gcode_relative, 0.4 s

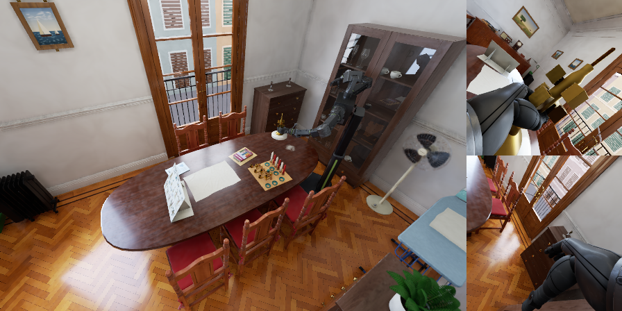R 216 -641 574, 0 0 -100, 100 0 0, 81, tips 13 -10 103, 18 89 104, 3 90 105, -11 90 102, -24 88 86. L 532 409 441, 89 -46 -1, -46 -89 -1, 0, tips 12 -42 101, 18 -43 105, 4 -39 104, -10 -42 101, -23 -50 91. Base. Camera 94 2089 1497, 37 -65 -66, -86 -51 3

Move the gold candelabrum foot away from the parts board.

T1 G91 G1 X0.2 Y0.5 Z0.2
T2 G91 G1 X0.3 Y0.2 Z-0.2
M100 (base) -19.9 64.5 -12.6
